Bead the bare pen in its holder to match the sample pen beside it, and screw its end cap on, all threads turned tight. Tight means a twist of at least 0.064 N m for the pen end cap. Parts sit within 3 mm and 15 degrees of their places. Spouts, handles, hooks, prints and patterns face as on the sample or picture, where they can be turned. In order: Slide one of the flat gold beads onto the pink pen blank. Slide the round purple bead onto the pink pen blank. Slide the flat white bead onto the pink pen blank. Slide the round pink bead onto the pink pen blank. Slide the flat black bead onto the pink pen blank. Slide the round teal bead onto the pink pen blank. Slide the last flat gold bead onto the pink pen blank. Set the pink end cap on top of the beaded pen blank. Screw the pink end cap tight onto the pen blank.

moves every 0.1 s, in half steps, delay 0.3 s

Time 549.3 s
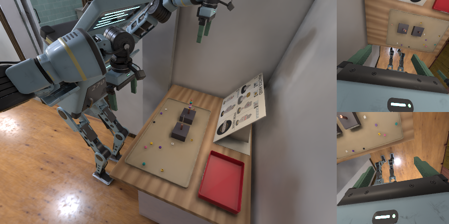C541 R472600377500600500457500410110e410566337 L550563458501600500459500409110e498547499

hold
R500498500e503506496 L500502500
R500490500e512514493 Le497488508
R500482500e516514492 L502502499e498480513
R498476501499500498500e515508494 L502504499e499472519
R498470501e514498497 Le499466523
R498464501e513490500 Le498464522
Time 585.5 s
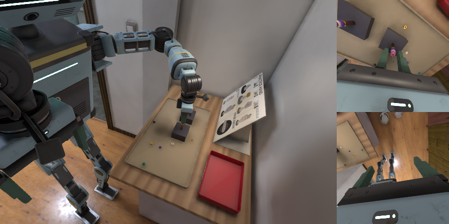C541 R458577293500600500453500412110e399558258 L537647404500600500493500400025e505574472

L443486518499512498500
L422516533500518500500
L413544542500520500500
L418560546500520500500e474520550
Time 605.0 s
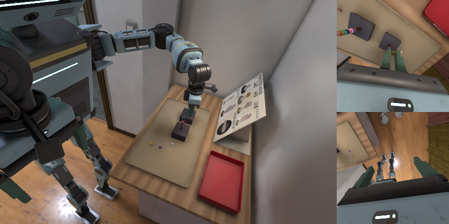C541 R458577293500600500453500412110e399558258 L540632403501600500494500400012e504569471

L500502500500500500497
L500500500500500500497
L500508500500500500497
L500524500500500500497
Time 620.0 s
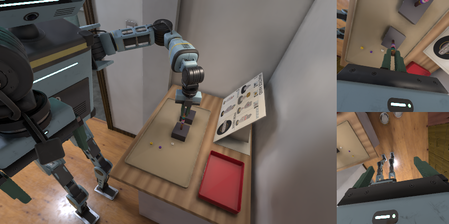C541 R458577293500600500453500412110e399557258 L537637404500600500598500478011e504566472

L500502500500622500500
L500502500500620500500e500504500
L500502500500620500500
L500502500499622498500
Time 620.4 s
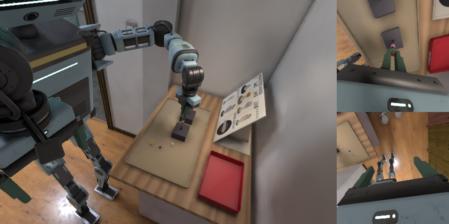C541 R458577293500600500453500412110e398557258 L537638404500600500545500411011e504568472

L500502500499620498500e501504502
L500502500500620500500
L500502500500622500500
L500502500500620500500e500504500
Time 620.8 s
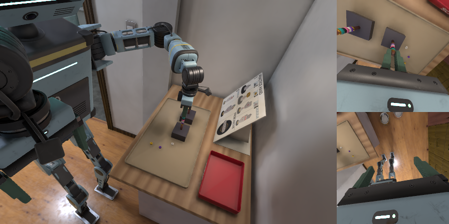C541 R458577293500600500453500412110e398557258 L537638404500600500459500409011e504569472

L500502500499620498500
L500502500499620498500
L500502500500620500500e500502500
L500502500500620500500
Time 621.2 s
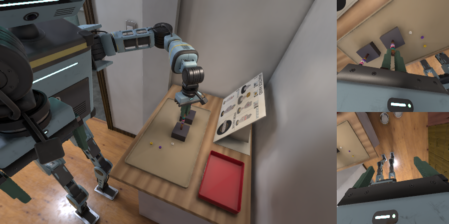C541 R458577293500600500453500412110e398557258 L537638404500600500403500475011e504570472

L500502500499622498500
L500502500499620498500e501504502
L501502502499620498500
L500502500501620497500
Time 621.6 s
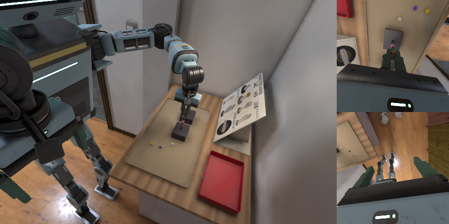C541 R458577293500600500453500412110e398557258 L537638404500600500420500560011e504571473

L500502500501622497500e500502500
L500502500500620500500
L500502500500622500500
L500502500500620500500e500502500
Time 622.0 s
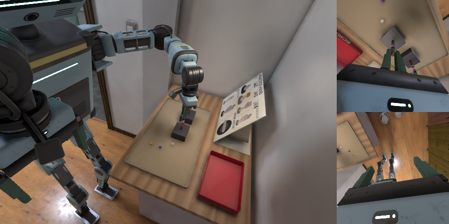C541 R458577293500600500453500412110e399558258 L537638404500600500496500600011e504572473

L500502500500614500500
L500502500500576500500
hold
L500502500498506501500
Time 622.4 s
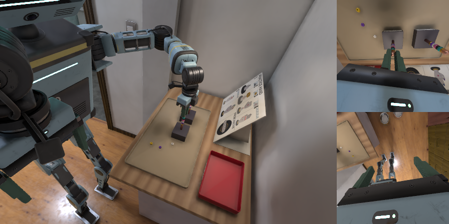C541 R458577293500600500453500412110e398557258 L537638404500600500574500567011e504572473

hold
hold
L500502500500450500510
L500502500500400500500e500494500
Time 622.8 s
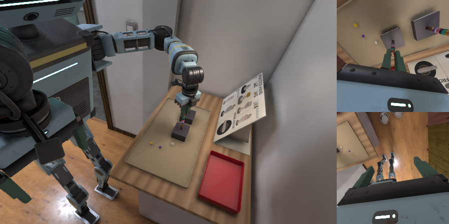C541 R458577293500600500453500412110e399558258 L537638404500600500583500556011e504573473

L500500500500382500500
L502496499500380500500
L500498500500380500500e499492498
L500500500500380500500
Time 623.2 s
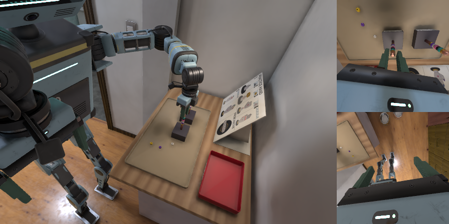C541 R458577293500600500453500412110e399558258 L537638404500600500539500592021e504572473

L500500500500380500500
L500502500499378503500e501496497
L500500500499380503500
L500498500500380500500
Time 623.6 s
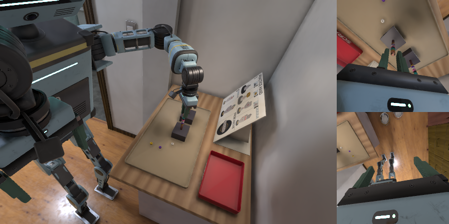C541 R458577293500600500453500412110e398557258 L537638404501600500453500588021e504571473

L500500500500380500500e501496497
L500500500501380502500
L500500500501380502500e499490498
L500502500501380502500
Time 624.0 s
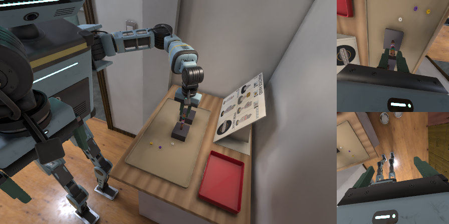C541 R458577293500600500453500412110e399558258 L537638404500600500402500519021e504570473

L500500500500380500500
L500500500500380500500e498492501
L500500500500378500500
L500500500501380502500
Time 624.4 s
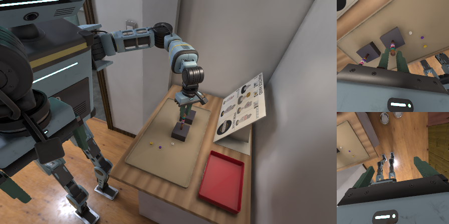C541 R458577293500600500453500412110e398557258 L537638404500600500423500436021e504569472

L500502500501380502500e501496497
L500500500500380500500
L500498500500380500500e498492501
L500498500500380500500
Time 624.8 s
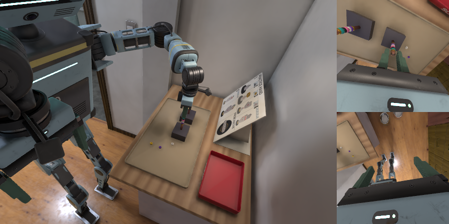C541 R458577293500600500453500412110e399558258 L537638404500600501503501400021e504568472

L500500500500378500500e499492498
L500502500500380500500
L500500500500380500500e499492498
L500500500500388500486
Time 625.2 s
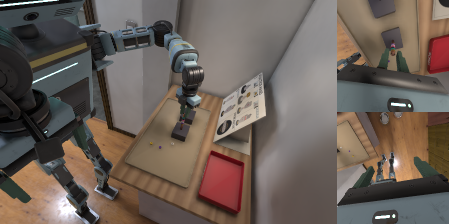C541 R458577293500600500453500412110e398557258 L537638404500600500579500439021e504567472

L500500500500428500500
hold
L500500500500496500500
hold
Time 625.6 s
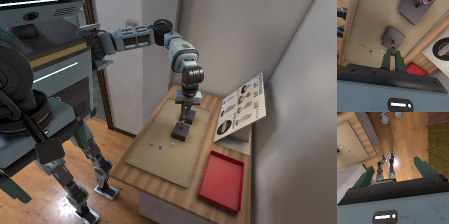C541 R458577293500600500453500412110e398557258 L537638404500600500600500509011e504566471

hold
L500502500500550500500e500500500
L500502500500598500500
L500502500500618500500e501506502
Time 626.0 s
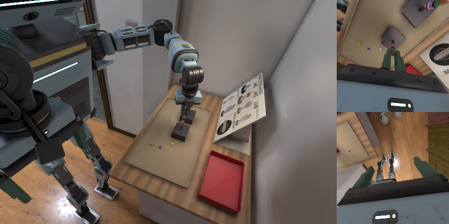C541 R458577293500600500453500412110e398557258 L537638404500600500599500511011e504566471

L500504500498620501500
L500504500498620501500e499506503
L501504502500620500500
L500504500499622498500
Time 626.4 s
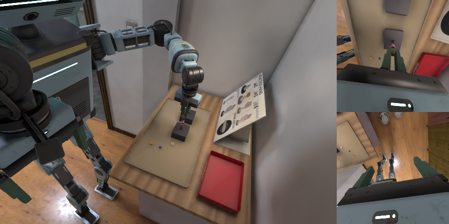C541 R458577293500600500453500412110e399558258 L537638404500600500577500437011e504567472

L500504500499622498500e501506502
L500504500500620500500
L500504500500618500500
L500504500500622500500e499502503
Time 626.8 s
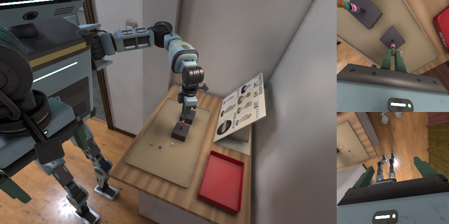C541 R458577293500600500453500412110e398557258 L537638404500600500499500400011e504568472

L500504500499622498500
L500504500499620498500
L500504500500620500500e499504503
L500504500502620499500
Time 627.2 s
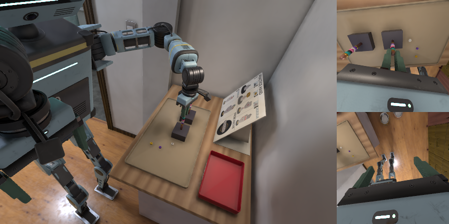C541 R458577293500600500453500412110e398558258 L537638404500600500422500438011e504569472

L500504500501622497500
L500504500499620498500e499506503
L501504502500620500500
L501504502500620500500
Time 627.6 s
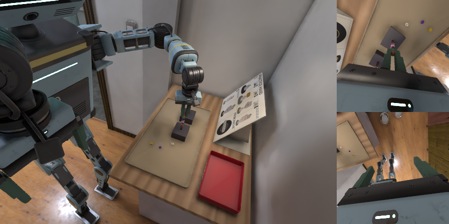C541 R458577293500600500453500412110e398557258 L537638404500600500402500522011e504571473

L500504500500620500500e501504502
L500504500499620498500
L500504500499622498500e500502500
L501504502500620500500
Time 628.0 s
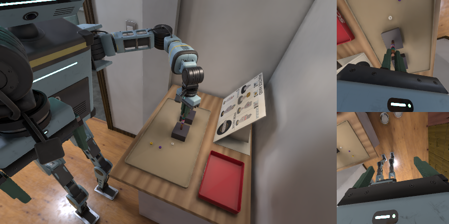C541 R458577293500600500453500412110e398557258 L537638404500600500455500589011e504571473

L500504500500622500500
L500504500499622498500e501504502
L500504500499604498510
L500502500500520500500
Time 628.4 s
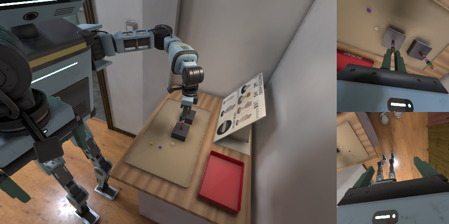C541 R458577293500600500453500412110e398557258 L537638404500600500542500591011e504572473

L500500500500432500500e498496501
L500496500500388500500
L500496500500378500500
L500500500501380502500e501496497
